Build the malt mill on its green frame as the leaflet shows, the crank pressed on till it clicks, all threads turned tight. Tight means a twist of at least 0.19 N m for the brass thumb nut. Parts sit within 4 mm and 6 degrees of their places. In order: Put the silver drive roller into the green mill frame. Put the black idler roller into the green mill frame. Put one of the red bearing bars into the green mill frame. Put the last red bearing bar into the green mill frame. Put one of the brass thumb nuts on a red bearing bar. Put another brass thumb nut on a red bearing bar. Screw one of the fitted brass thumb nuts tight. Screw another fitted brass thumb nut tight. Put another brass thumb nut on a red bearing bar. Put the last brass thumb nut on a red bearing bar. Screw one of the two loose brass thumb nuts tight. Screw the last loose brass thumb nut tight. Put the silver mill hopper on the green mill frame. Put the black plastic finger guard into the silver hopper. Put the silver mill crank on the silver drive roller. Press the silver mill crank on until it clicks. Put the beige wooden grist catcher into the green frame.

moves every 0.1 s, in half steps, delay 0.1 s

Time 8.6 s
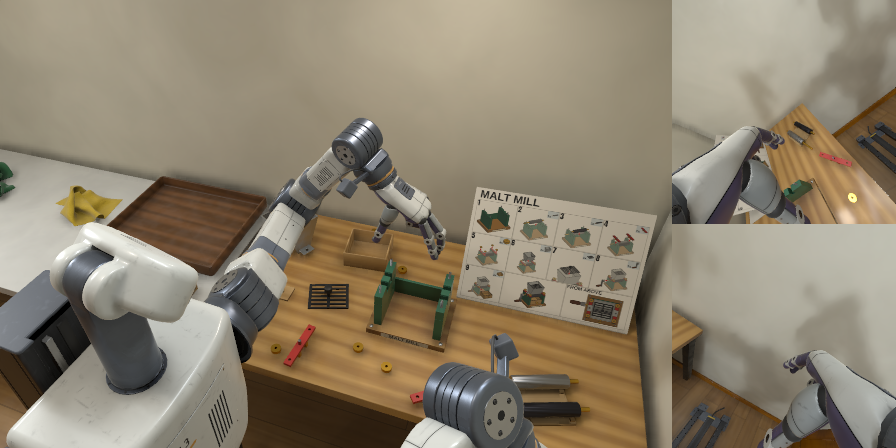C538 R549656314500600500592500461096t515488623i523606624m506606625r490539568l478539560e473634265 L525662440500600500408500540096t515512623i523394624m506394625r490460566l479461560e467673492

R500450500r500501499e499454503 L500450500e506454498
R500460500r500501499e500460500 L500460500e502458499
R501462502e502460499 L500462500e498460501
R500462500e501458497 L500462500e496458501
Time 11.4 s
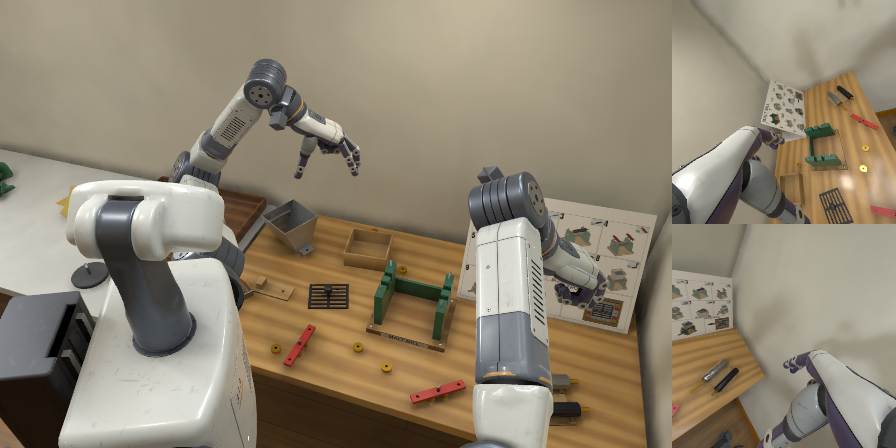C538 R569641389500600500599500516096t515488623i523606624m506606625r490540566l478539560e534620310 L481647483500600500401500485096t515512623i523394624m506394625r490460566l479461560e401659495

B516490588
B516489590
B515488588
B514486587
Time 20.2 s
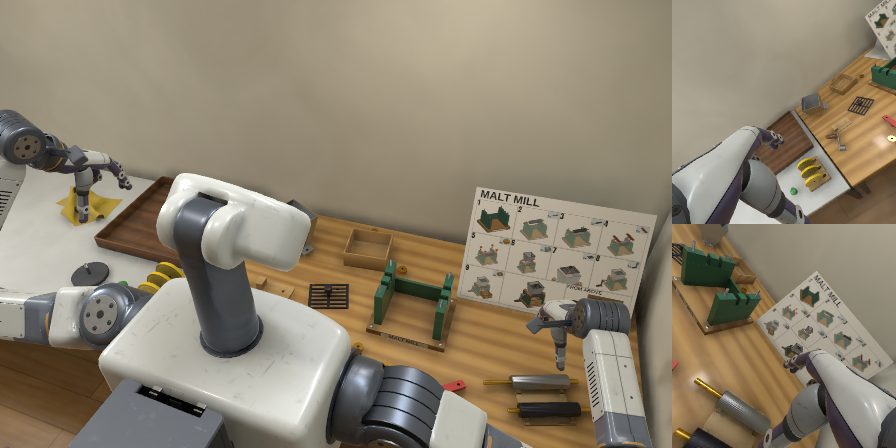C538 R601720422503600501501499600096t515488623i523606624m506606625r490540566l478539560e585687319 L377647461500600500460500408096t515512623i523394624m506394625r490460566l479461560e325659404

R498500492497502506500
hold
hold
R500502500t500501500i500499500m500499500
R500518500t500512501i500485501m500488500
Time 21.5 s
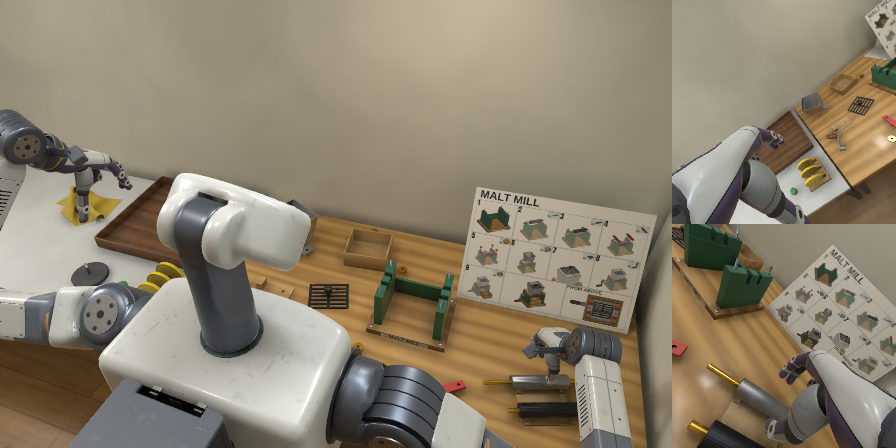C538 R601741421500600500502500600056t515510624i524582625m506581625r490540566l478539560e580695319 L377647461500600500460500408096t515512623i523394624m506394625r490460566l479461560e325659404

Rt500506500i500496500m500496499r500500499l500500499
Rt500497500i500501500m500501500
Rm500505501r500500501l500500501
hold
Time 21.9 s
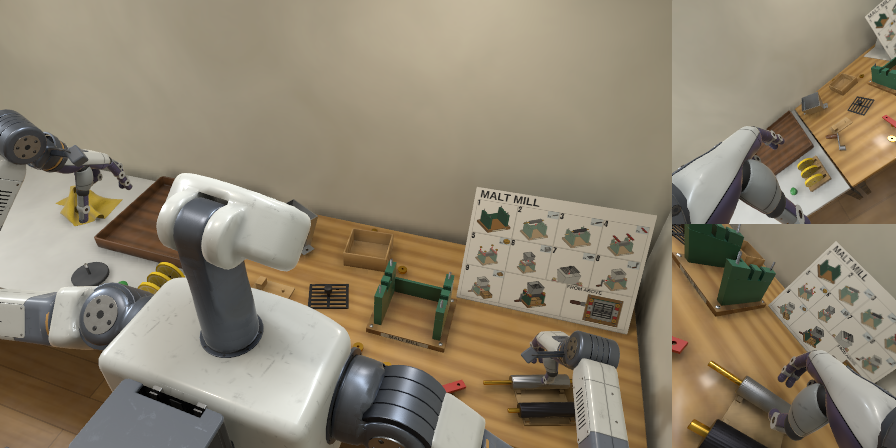C538 R601742421500600500502500600046t515517624i524578625m506578625r490540565l478539559e579696319 L377647461500600500460500408096t515512623i523394624m506394625r490460566l479461560e325659404

hold
R500516500t500501500
R501534502t500510499i500496500m500496499r500500499l500500499
R501546502t500502500i500497500m500497500r501500500l501500500
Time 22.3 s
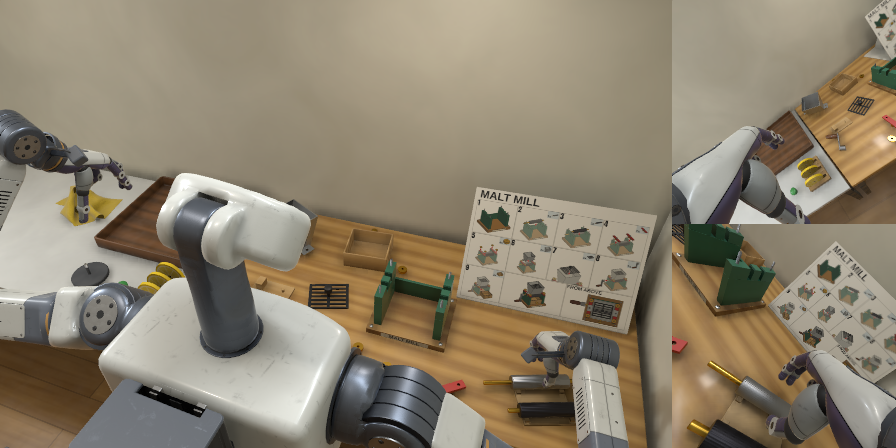C538 R601744421500600500502500600050t515515624i524580625m506580625r490540566l479539560e579697319 L377647461500600500460500408096t515512623i523394624m506394625r490460566l479461560e325659404

R501544502t501513498i500493499m500494499r500500499l500500499
R500536500t500497501i500500501m500500501r500500501l500500501
R500524500i500501501
R500514500
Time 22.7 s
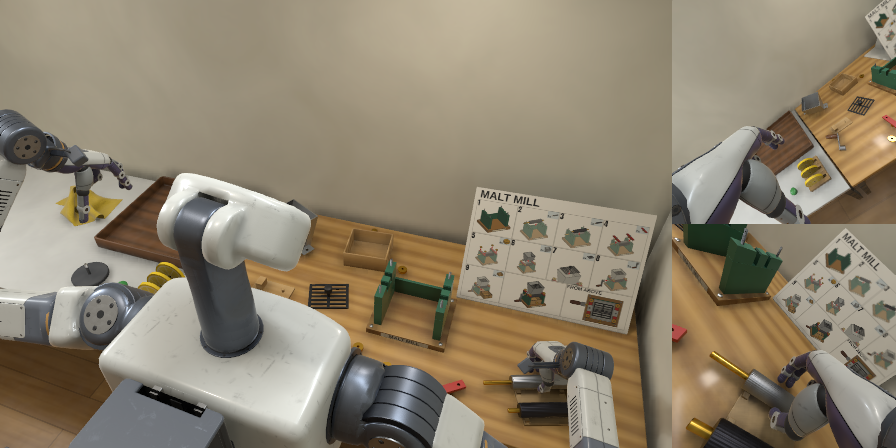C538 R601752421500600500502500600040t515521624i524576626m506576625r490540566l478539559e577700320 L377647461500600500460500408096t515512623i523394624m506394625r490460566l479461560e325659404

hold
hold
hold
Rt500506500i500493500m500495500
hold
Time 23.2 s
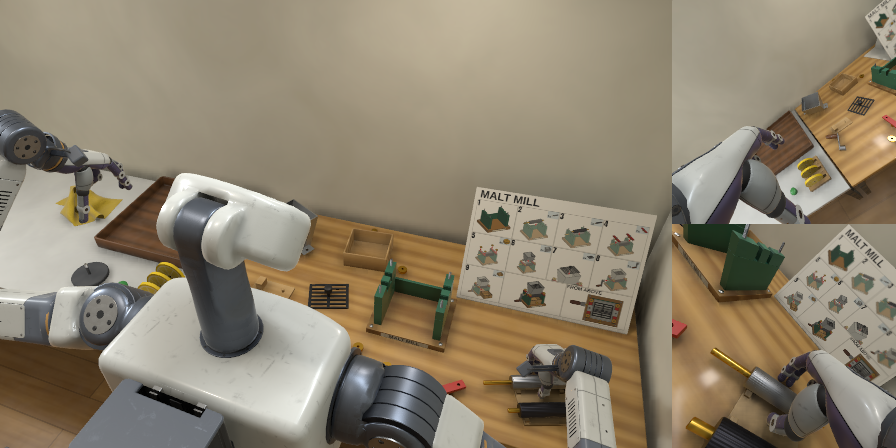C538 R601753421500600500502500600043t515518625i524575626m506576626r490540567l478539560e577700320 L377647461500600500460500408096t515512623i523394624m506394625r490460566l479461560e325659404

Rt500506500i500493500m500494500
Rt500506500i500492500m500494500
Rt500505500i500492500m500494500
Rt500505500i500498499m500494500
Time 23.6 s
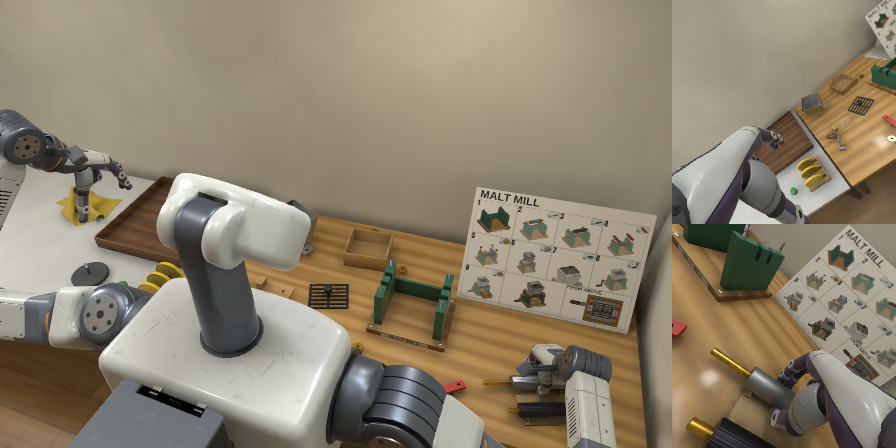C538 R601753421500600500502500600029t515525625i524568627m506569626r490540567l478539560e577700320 L377647461500600500461500408096t515512623i523394624m506394625r490460566l479461560e325659404

Rt500502499i500495498m500499499
Rt501518495i498488497m500493497r500500498l501500498
Rt503533487i497480494m500486493r500500497l501500497
Rt505542480i496475491m499480491r500500497
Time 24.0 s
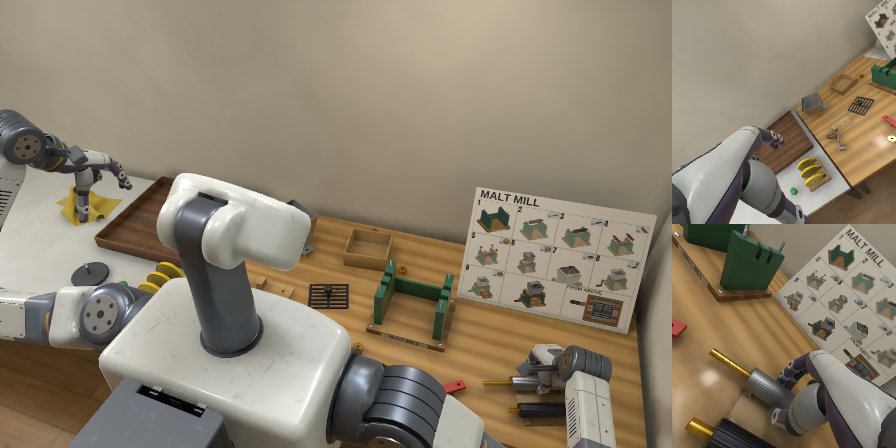C538 R601754421500600500502500600026t515526624i524566626m506567625r490540565l479539558e576700320 L377647461500600500460500408096t515512623i523394624m506394625r490460566l479461560e325659404

Rt505541481r500500497l501500497
Rr500500497
Rr500500497l501500498
Rr500500497l500500498
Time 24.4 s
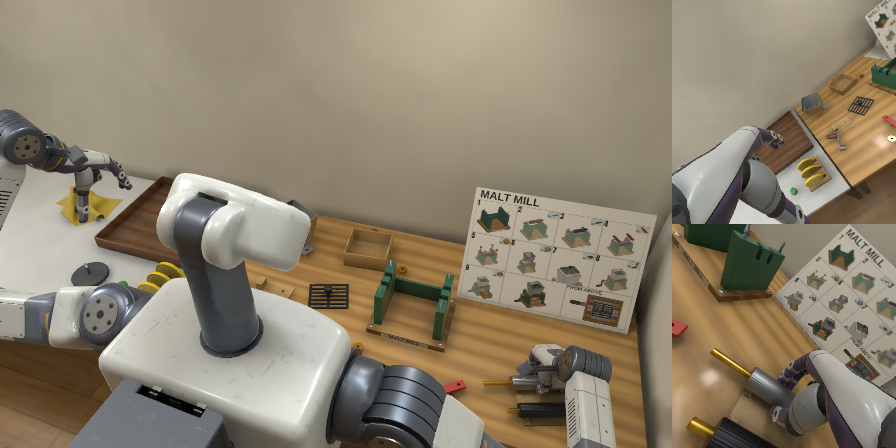C538 R601754421500600500502500600024t515527624i523566626m505567625r490540561l479539555e576700320 L377647461500600500460500408096t515512623i523394624m506394625r490460566l479461560e325659404

hold
Rr500501497l500500498
hold
R503498501
Rr499501498l500501499
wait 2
R498474501m500481492r500502499l500501499
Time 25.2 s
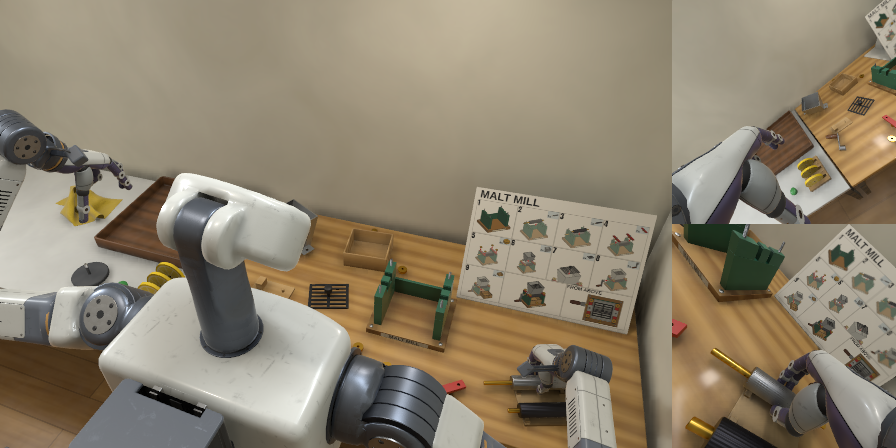C538 R601754421500600500502500600024t515527624i523566626m505567625r490541557l479540552e577700320 L377647461500600500460500408096t515512623i523394624m506394625r490460566l479461560e325659404

R494450506500502500500
R479422523502504499500
R458404539500508500500
R440392556502510499500
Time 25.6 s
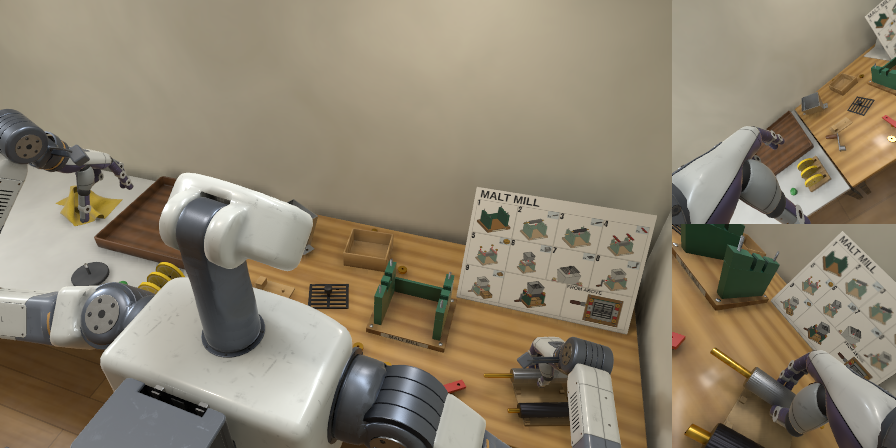C538 R599744424500600500504500600025t515527624i523566626m506567625r490543556l478541551e579697322 L377647461500600500460500408096t515512623i523394624m506394625r490460566l479461560e325659404

R432396563500510500500
R428398568500512500500e505514579
R428400567500512500500
R421408571500512500500
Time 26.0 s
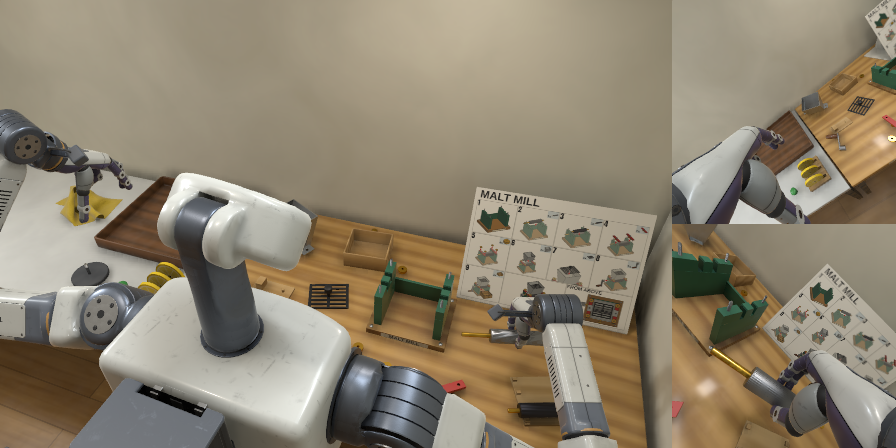C538 R585723437500600500512500599025t515527624i523566626m506567625r490543556l478541551e581699337 L377647462500600500461500408096t515512623i523394624m506394625r490460566l479461560e325659404

R416422576500512500500
R410448584500514500500
R404474590502516499500
R404506590500516500500
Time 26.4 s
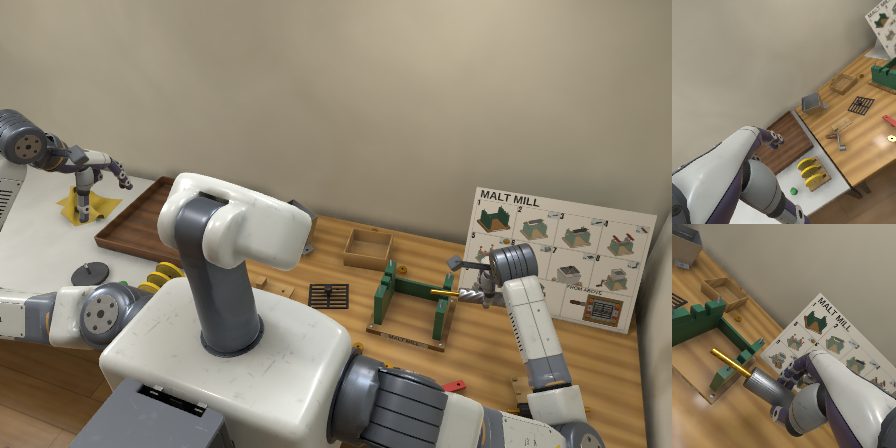C538 R567711453500600499521501598025t515527624i523566626m506567625r490543556l478541551e576702361 L377647462500600500460500408096t515512623i523394624m506394625r490460566l479461560e325659404

R408526585500514500500
R416538576500512500500
R425538567502512499500
R439534555502510499500
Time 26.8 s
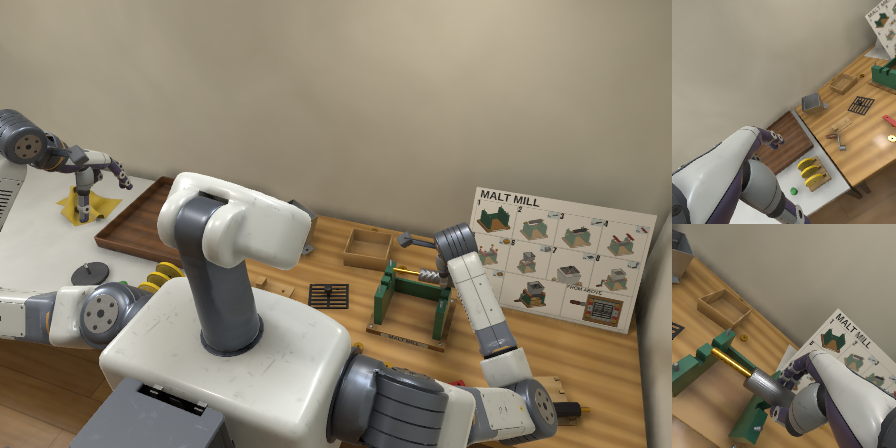C538 R549717470500600499531501595025t515527624i523566626m506567625r490543556l478541551e564706378 L377647462500600500461499408096t515512623i523394624m506394625r490460566l479461560e325659404

R451526543503508501500
R466516530
R477510520500504500500
R489500509
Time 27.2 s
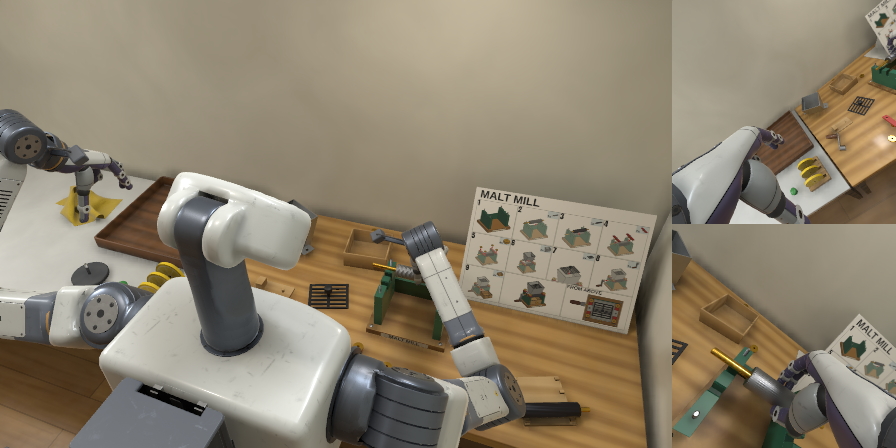C538 R540723479500600500536500593025t515527624i523566626m506567625r490543556l478541551e557708385 L377647462500600500460500408096t515512623i523394624m506394625r490460566l479461560e325659404

R495496503
hold
hold
hold
hold
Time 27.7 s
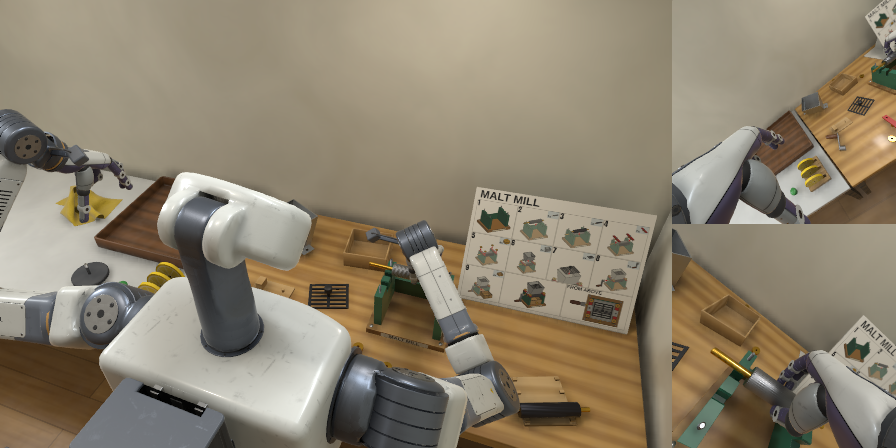C538 R539724480500600499537500593025t515527624i523566626m506567625r490543556l478541551e556708385 L377647462500600500460500408096t515512623i523394624m506394625r490460566l479461560e325659404

hold
R498494497
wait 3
R500496500
R501500502501498497500
R499504503
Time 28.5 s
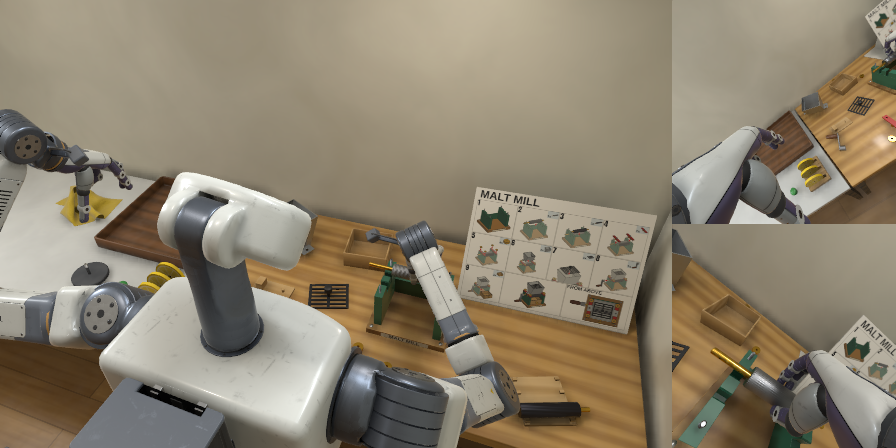C538 R539724480500600500537500593025t515527624i523566626m506567625r490543556l478541551e556708385 L377647462500600500460500408096t515512623i523394624m506394625r490460566l479461560e325659404

R499506503499500498500
R498506501499500498500
R498506501
R499504498
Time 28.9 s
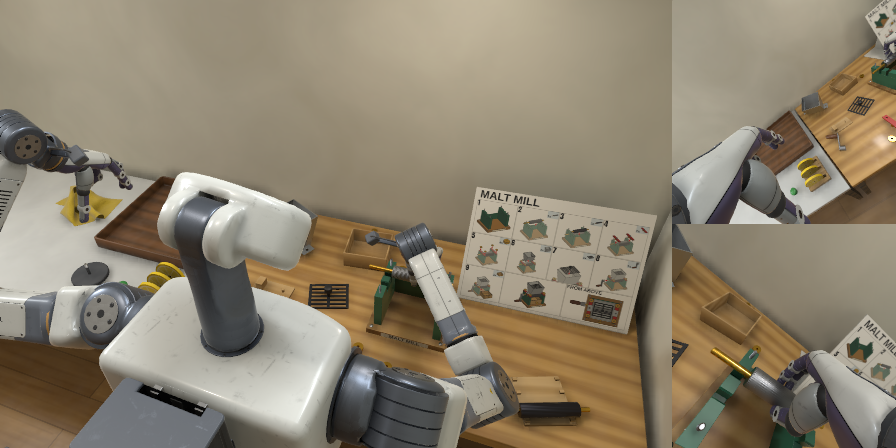C538 R539726480502600499536500593025t515527624i523566626m506567625r490543556l478541551e556709385 L377647462500600500460500408096t515512623i523394624m506394625r490460566l479461560e325659404

R499504498
R500504500
R500506500
R500506500
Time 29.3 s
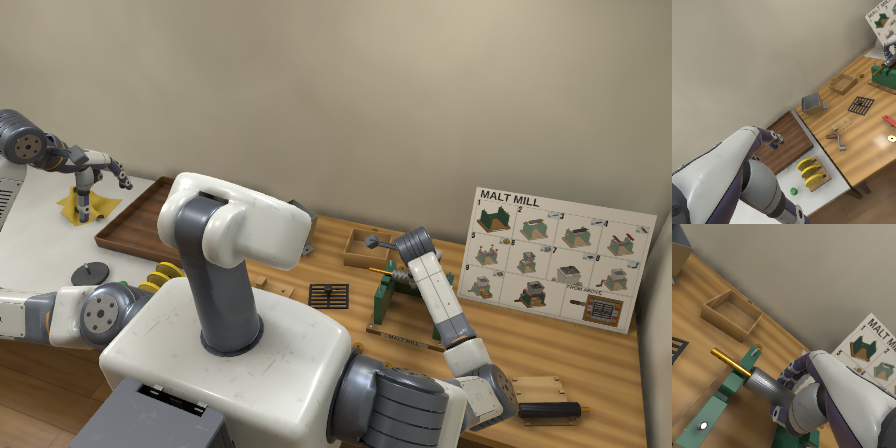C538 R539729480502600499536500593025t515527624i523566626m506567625r490543556l478541551e556709384 L377647462500600500460500408096t515512623i523394624m506394625r490460566l479461560e325659404

R499508498
R500492500
hold
hold
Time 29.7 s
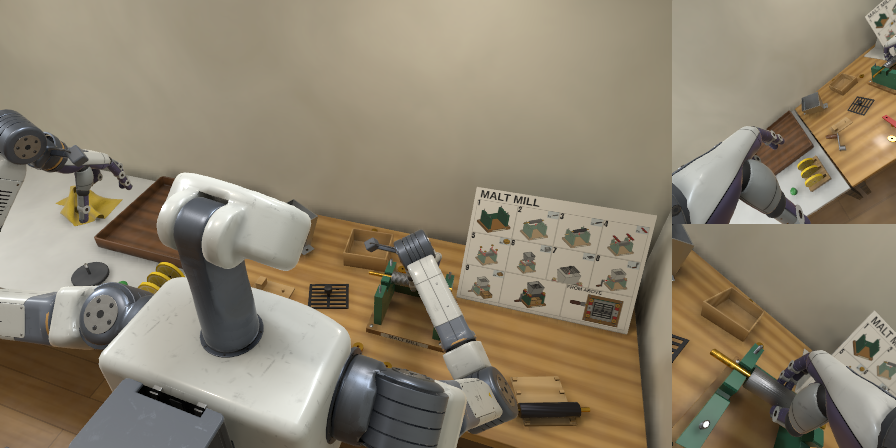C538 R539730480502600499536500593025t515527624i523566626m506566625r490543556l478541551e556709384 L377647462500600500460500408096t515512623i523394624m506394625r490460566l479461560e325659404

hold
hold
hold
R500486500
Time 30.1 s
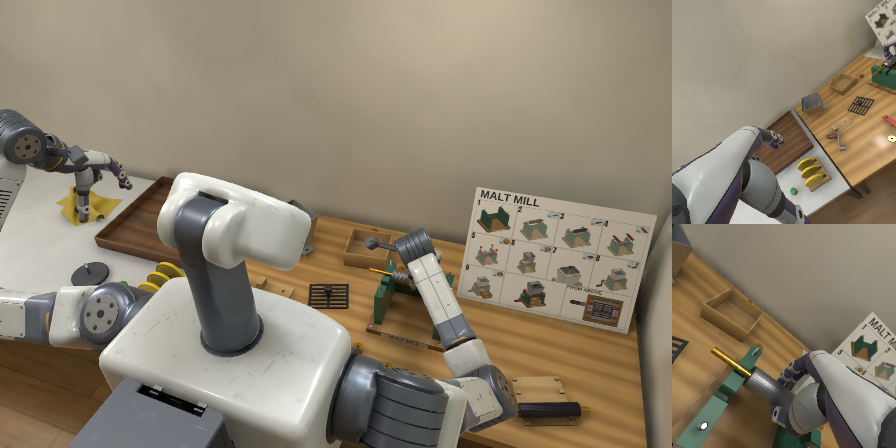C538 R539729480502600499536500593025t515527624i523566626m506566625r490543556l478541551e556709384 L377647462500600500460500408096t515512623i523394624m506394625r490460566l479461560e325659404

R500480500
R499476498
R497480499
R499480498
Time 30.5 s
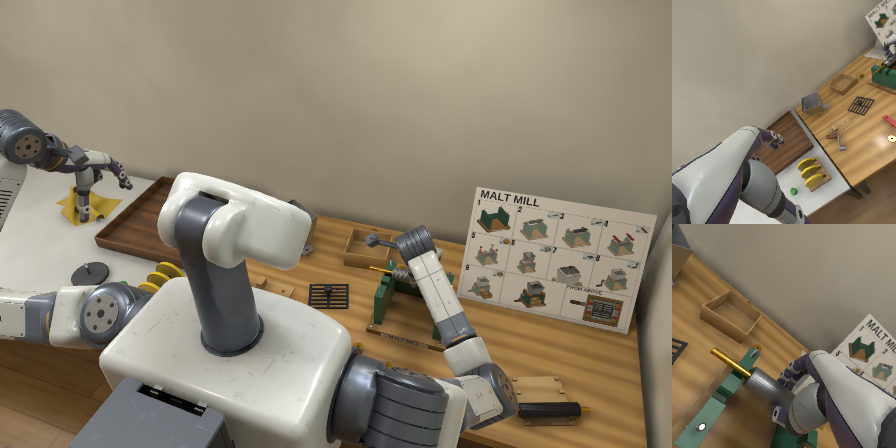C538 R539726480502600499536500593025t515527624i523566626m506566625r490543556l478541551e556708385 L377647462500600500460500408096t515512623i523394624m506394625r490460566l479461560e325659404

R499482498
hold
R500492500
hold
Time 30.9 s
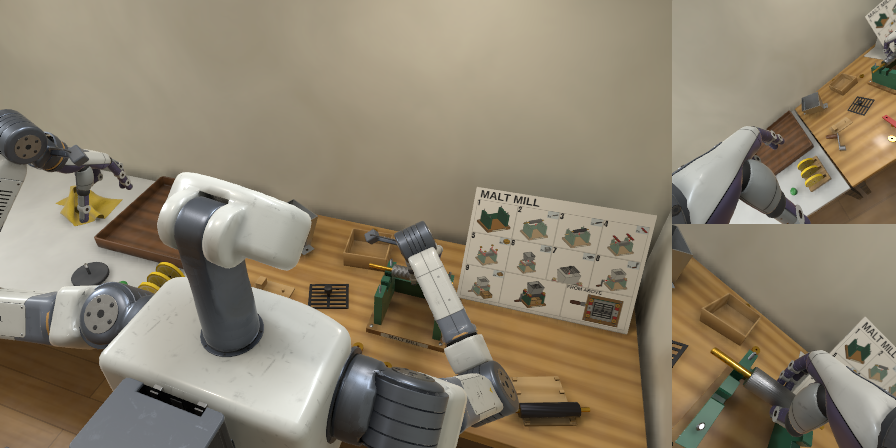C538 R539724480502600499536500593025t515527624i523566626m506566625r490543556l478541551e556708385 L377647462500600500460500408096t515512623i523394624m506394625r490460566l479461560e325659404

hold
hold
R497496499
R496500497
R496506497
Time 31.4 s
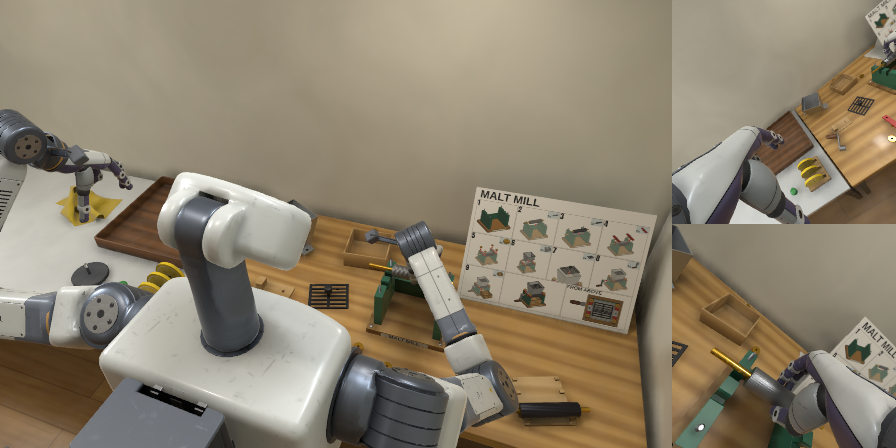C538 R539725480502600499536500593025t515527624i523566626m506566625r490543556l478541551e556708385 L377647462500600500460500408096t515512623i523394624m506394625r490460566l479461560e325659404

R498506497
R498506497
R499506498
R499506498
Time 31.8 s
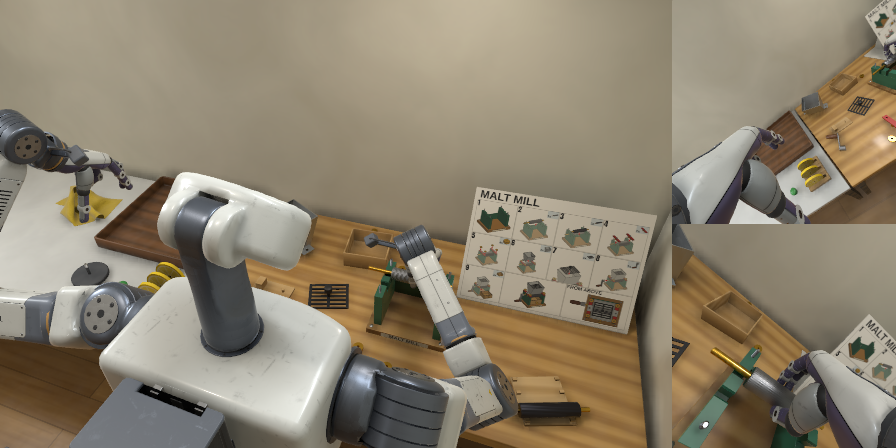C538 R538728480502600499536500593025t515527624i523566626m506566625r490543556l478541551e555709384 L377647462500600500460500408096t515512623i523394624m506394625r490460566l479461560e325659404

R499506498
R499506498
R500506500
R499506498
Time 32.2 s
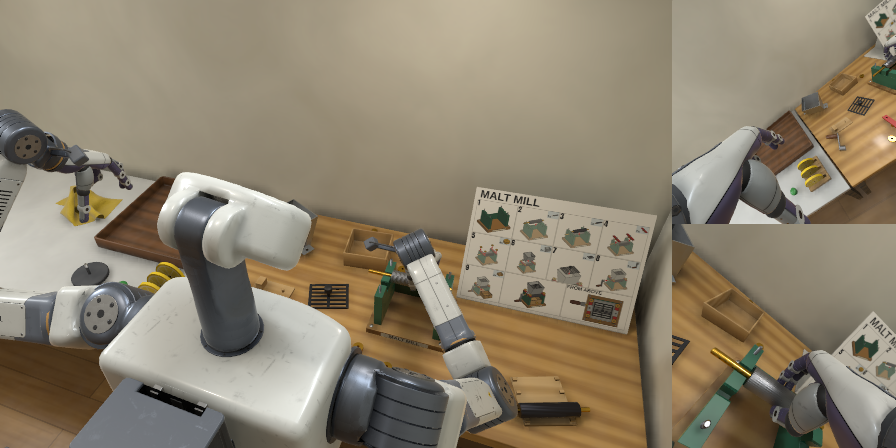C538 R539730480502600499536500593025t515527624i523566626m506566625r490543556l478541551e555710384 L377647462500600500460500408096t515512623i523394624m506394625r490460566l479461560e325659404

R499506498
R499506498t504541481i498477492l500501500
R499506498
R499506498
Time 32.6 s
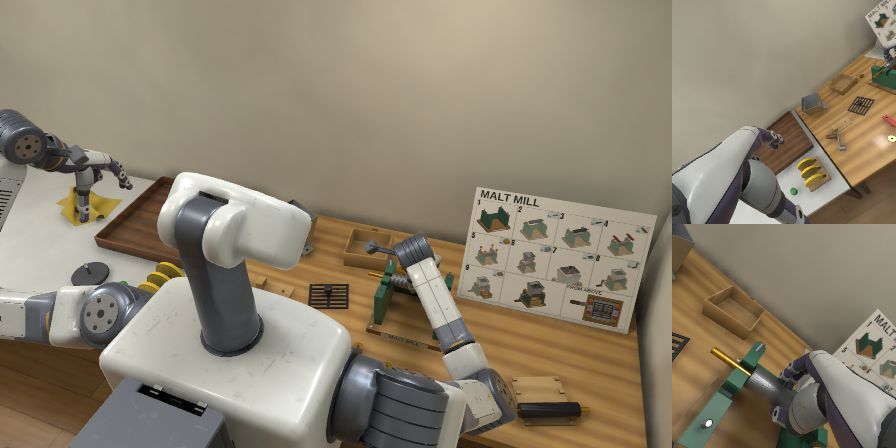C538 R539733480502600499536500593025t515527624i525566626m507567625r490543556l478542551e555711383 L377647462500600500460500408096t515512623i523394624m506394625r490460566l479461560e325659404

R499506498
R499506498
R497504499
R499494498500500500500
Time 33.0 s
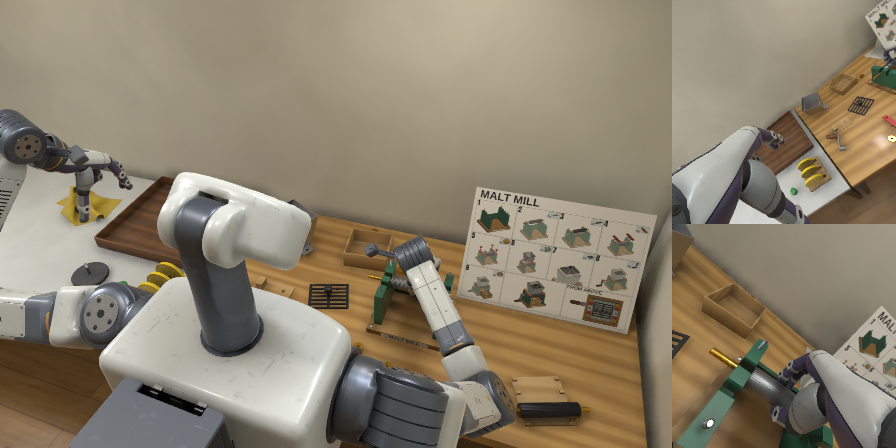C538 R539734480502600499536500593025t515527624i525566626m507567625r490543556l478542551e554711382 L377647462500600500460500408096t515512623i523394624m506394625r490460566l479461560e325659404

hold
hold
hold
hold
hold
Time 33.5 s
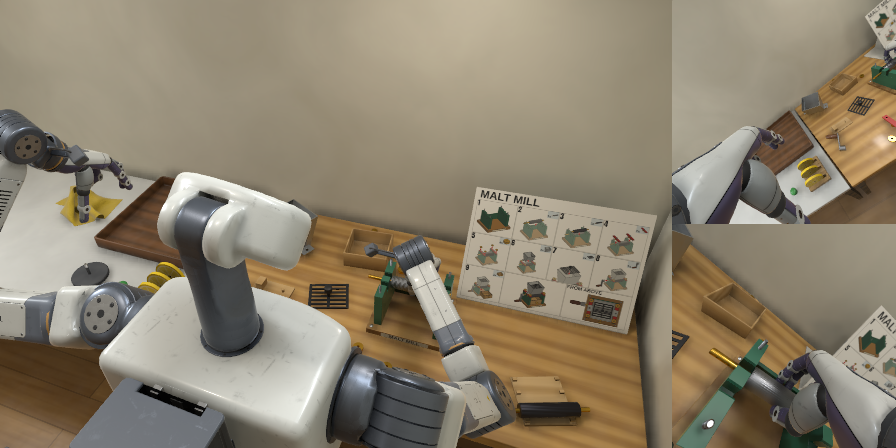C538 R539734480502600499536500593025t516527625i526566626m507567625r490543556l478542551e554711382 L377647462500600500460500408096t515512623i523394624m506394625r490460566l479461560e325659404

Rt504539483i496478492
R497500499500498500500t502520494i498489497m499491497
Rt500499500i500501500m500500501
Rt500498500i500503500m500502500
R499500498t500496500i500504500m500504500
Rt500490499i499511499m500511499r500499502l500499502
Rt500486500i498514499m500516499r500499504l500499503
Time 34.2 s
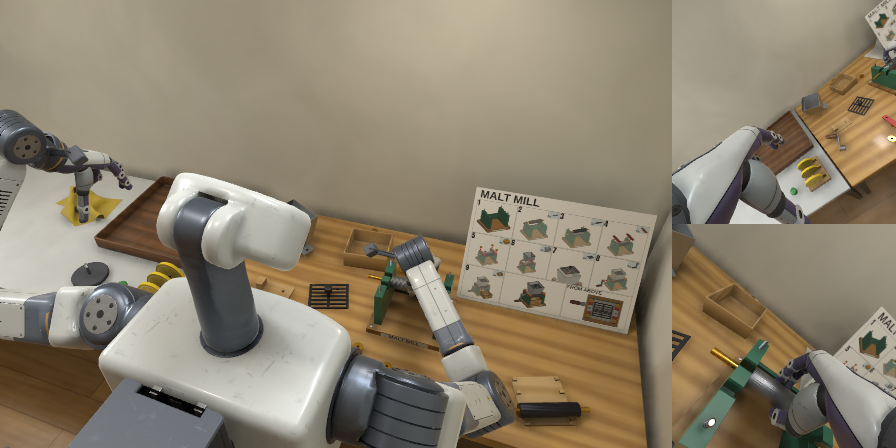C538 R538734480502600499536500593032t516523625i526570626m507571626r490543556l478542551e555711382 L377647461500600500460500408096t515512623i523394624m506394625r490460566l479461560e325659404

Rt500491500i499509499m500509500r500497505l501498505
Rm500502500r500499506l501499503
Ri500499500r500500504
Rt500501500i499499500r500501503l500500502
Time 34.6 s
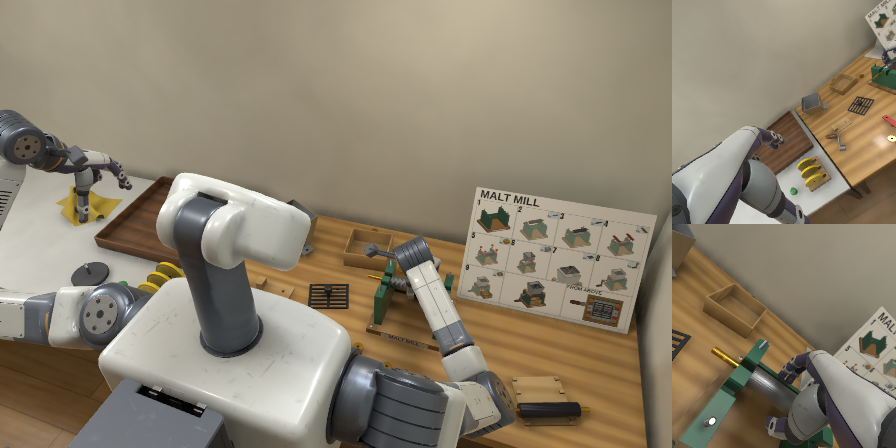C538 R538734480502600499536500593054t515512624i524581625m507582626r490541562l478540556e555711382 L377647461500600500460500408096t515512623i523394624m506394625r490460566l479461560e325659404

Rr500500502
hold
R500486500r500499501l500500501
R500464500r500499501
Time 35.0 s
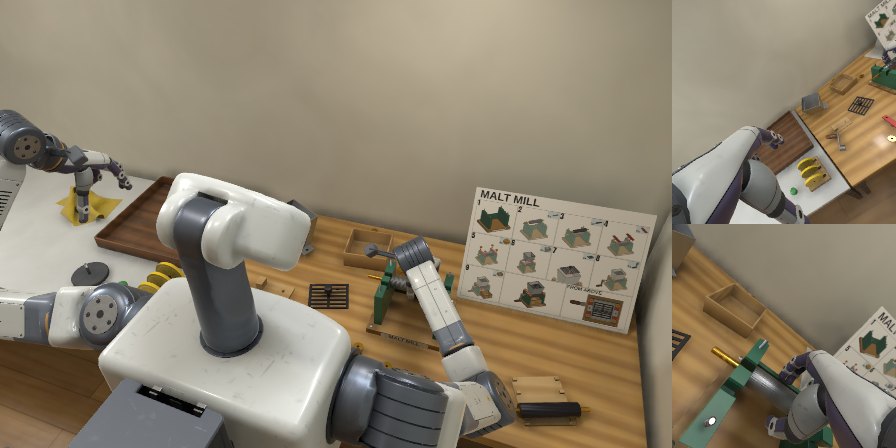C538 R538734480502600499536500593053t516513624i523581625m507581625r490541565l478540558e555711382 L377647461500600500461500408096t515512623i523394624m506394625r490460566l479461560e325659404

R500436500l501500501
R500414500
R514410481500496500500
R541424450500492500500l500499501
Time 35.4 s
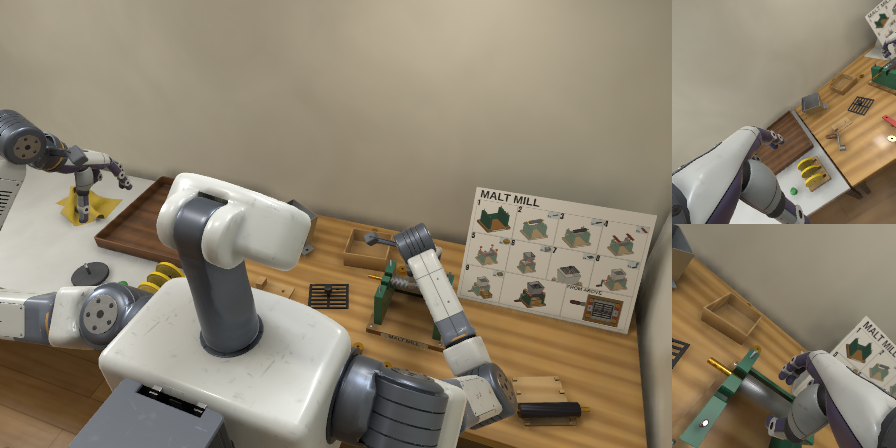C538 R539720480502600500536500593052t516513624i523581625m507581625r490540566l479540559e557706386 L377647461500600500461500408096t515512623i523394624m506394625r490460566l479461560e325659404

R569454418500490500500
R583480399498488501500
R589498392499486503500
R590506391499486503500
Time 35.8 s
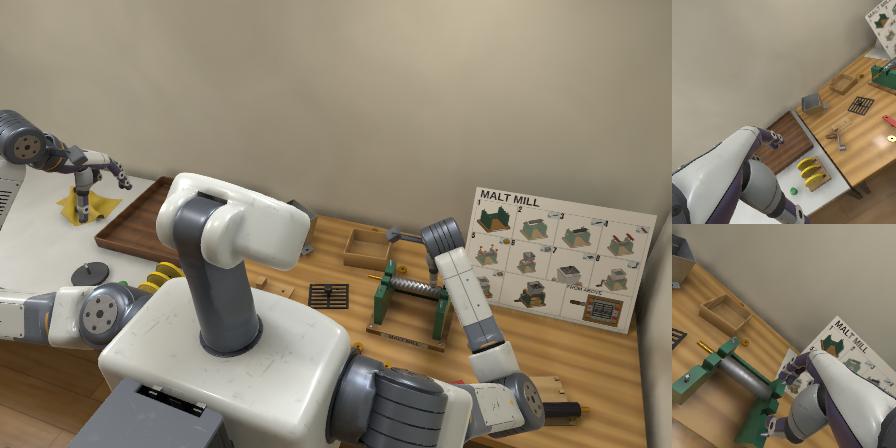C538 R553712462502600500528500596052t516513624i523581625m507581625r490540566l479539559e570706369 L377647461500600500460500408096t515512623i523394624m506394625r490460566l479461560e325659404

R589518392500486500500
R588528394500486500500
R584540396498486501500
R582550400498486501500
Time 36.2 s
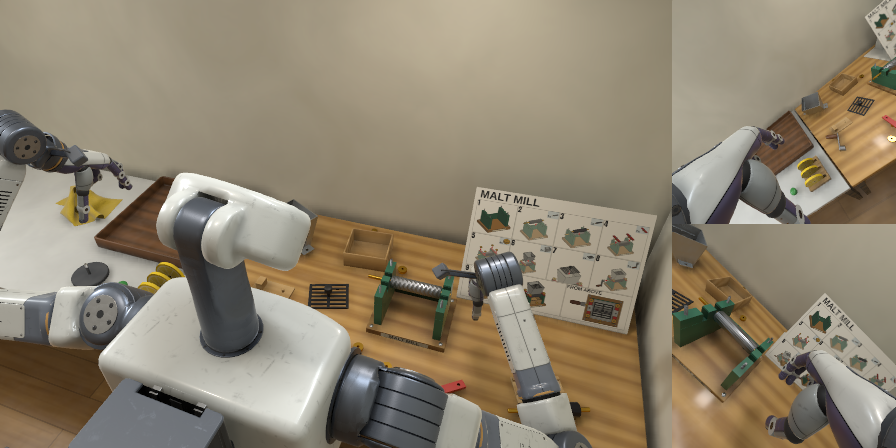C538 R571716440501600500518499598052t516513624i523581625m507581625r490540566l479539559e579702339 L377647461500600500460500408096t515512623i523394624m506394625r490460566l479461560e325659404

R579562404498488501500
R578570406501488502500
R572570412501488502500
R566564418500490500500
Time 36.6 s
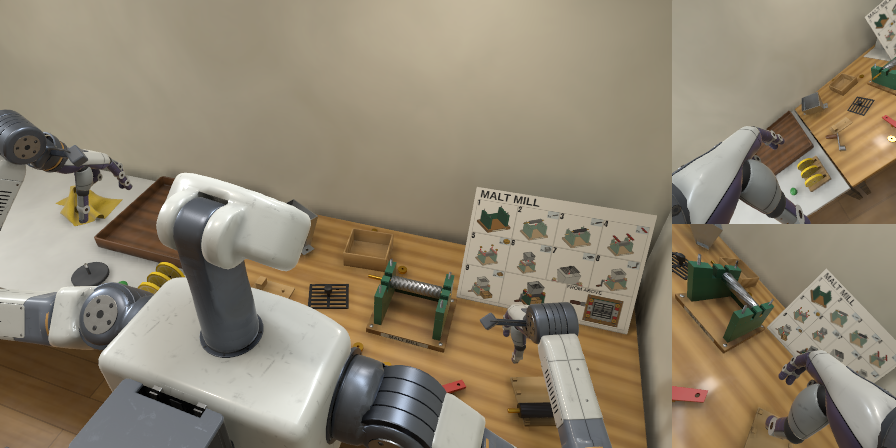C538 R587728421500600501509499600052t516513624i523581625m507581625r490540566l479539559e578694314 L377647461500600500460500408096t515512623i523394624m506394625r490460566l479461560e325659404

R557556430497492499500
R546546443498492501500
R536536457500494500500
R525524470500496500500
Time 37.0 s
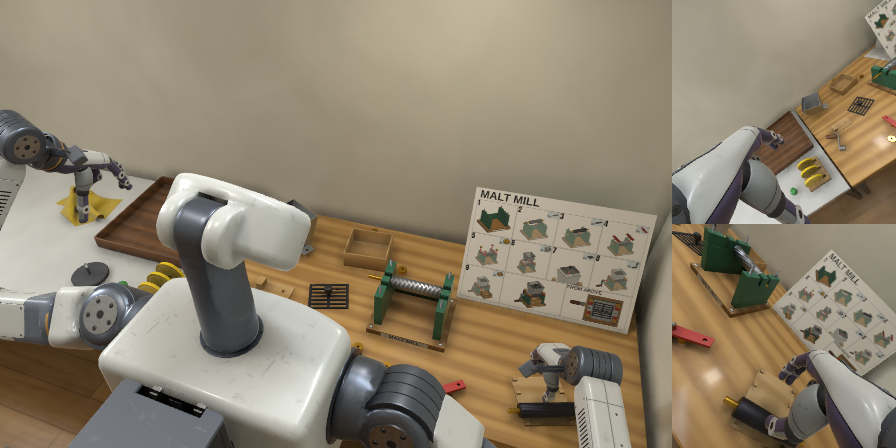C538 R598739407500600500503500600052t516513624i523581625m507581625r490540566l479539559e575692304 L377647461500600500460500408096t515512623i523394624m506394625r490460566l479461560e325659404

R514514483
R505506493
hold
hold
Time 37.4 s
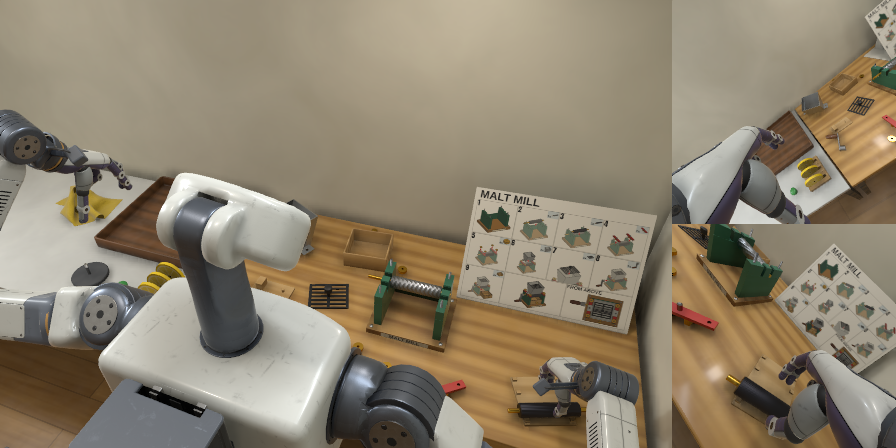C538 R601742404500600500502500600052t516513624i523581625m507581625r490540566l479539559e574692303 L377647461500600500461500408096t515512623i523394624m506394625r490460566l479461560e325659404

hold
hold
hold
R499500503
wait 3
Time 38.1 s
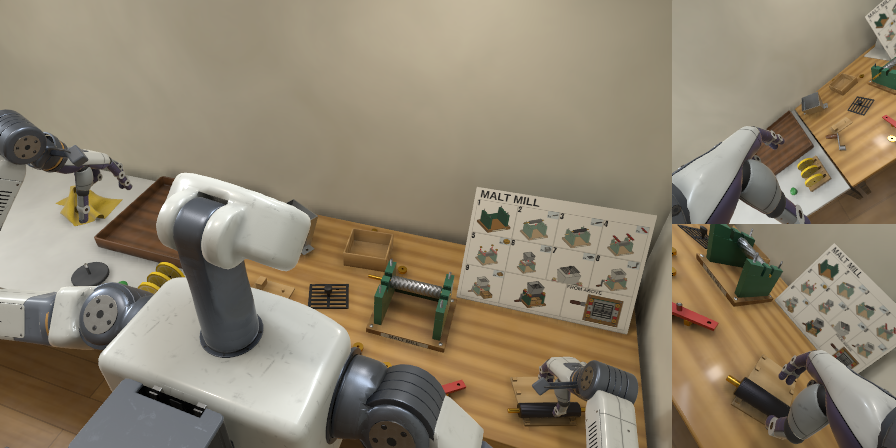C538 R601742404500600500502500600052t516513624i523581625m507581625r490540566l479539559e574692304 L377647461500600500460500408096t515512623i523394624m506394625r490460566l479461560e325659404

R503518498
R505534497t500511499i500495500m499494499r500501499l500500499
R503544498t499503500i500497500m500497500r500501500l501500500
R502544499t500515497i500492499m500492498r500500499l500500499
